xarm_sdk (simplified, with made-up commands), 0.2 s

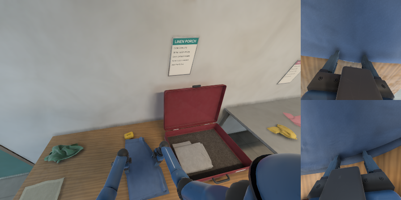R 468 -131 18, -3 34 -94, 100 9 0, 70. L 471 105 23, 0 0 -100, -100 1 0, 71. Base. Head -12 38. Camera 114 -18 985, 77 -16 -61, -21 -98 0
right.set_servo_cartesian([467.6, -130.9, 18.4, -179.8, -19.8, 95.0])
right.set_gripper_position(632)
left.set_servo_cartesian([471.4, 105.3, 22.5, -179.9, -0.1, -90.8])
left.set_gripper_position(640)
base.move(0.0, 0.0, 0.0)
head.move(-11.9, 37.9)

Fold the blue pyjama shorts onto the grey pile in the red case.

right.set_servo_cartesian([467.0, -129.2, 14.5, -179.7, -19.8, 95.0])
left.set_servo_cartesian([471.6, 105.1, 19.1, -179.9, -0.1, -90.8])
base.move(-0.1, -0.1, 0.0)
head.move(-11.8, 37.9)
